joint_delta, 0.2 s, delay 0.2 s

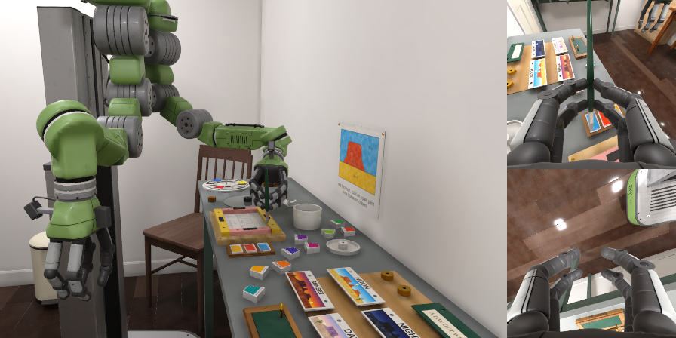R joints 85 -19 66 58 131 133 -34, 115 -596 96, 0 0 -100, 18 98 0, 30, tips 18 -23 147, 18 22 146, -18 23 147, -18 -23 147. L joints -31 -1 50 42 83 -86 37, 434 -249 140, -15 -85 -50, -99 17 0, 3, tips 19 8 146, 18 -12 146, -18 -11 146, -18 9 146. Torso joints 762. Base. Camera 381 -1184 413, 2 98 -20, 100 -2 1

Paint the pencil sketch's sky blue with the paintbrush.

R500499500500500500499499i500500500m500500499r500500499 L474516454485489560450497t499476486i500537476m500536476r500465477
